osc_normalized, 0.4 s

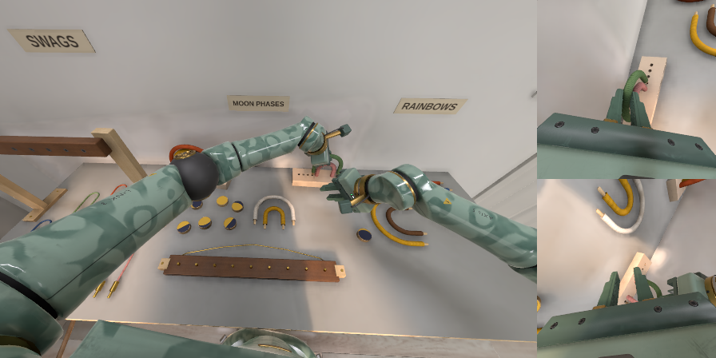R 519 -117 121, 45 47 -75, 37 67 64, 26. L 674 -124 138, 52 -47 -71, -85 -15 -51, 14. Base. Camera 161 12 551, 67 10 -74, 15 -99 0

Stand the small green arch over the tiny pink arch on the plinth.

[0.000, 0.000, 0.000, 0.000, 0.000, 0.000, 0.53, 0.000, 0.001, -0.047, 0.000, 0.000, 0.000, 1.00, 0.000, 0.000, 0.000]
